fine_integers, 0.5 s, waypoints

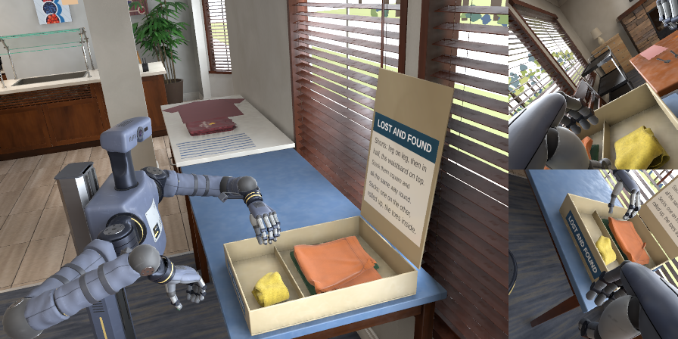R 274 -382 178, 0 0 -100, 61 79 0, 26, tips 15 26 124, 21 67 125, 4 68 125, -12 67 122, -28 70 109. L 492 -85 165, 12 -47 -88, -35 80 -48, 50, tips 15 -14 124, 21 -78 125, 4 -79 125, -13 -79 122, -28 -81 109. Base. Camera 525 -1356 938, -3 93 -38, 100 0 -9
27356,-38192,17762,10091,29707,10,2622,1496,2624,12423,2075,6736,12540,354,6756,12508,-1214,6745,12179,-2778,6969,10914,49214,-8515,16495,-5874,29595,-7775,4964,1511,-1356,12432,2101,-7770,12532,419,-7870,12529,-1282,-7882,12165,-2754,-8090,10947,0,0,0

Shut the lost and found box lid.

27353,-38202,17760,10092,29706,6,2630,1493,2565,12420,2077,6749,12544,364,6817,12492,-1212,6761,12183,-2784,6980,10921,54443,-510,23739,-12278,27396,-13637,4364,1509,-1690,12433,2098,-7577,12533,425,-7677,12524,-1282,-7692,12167,-2738,-7864,10951,-2,1,-5
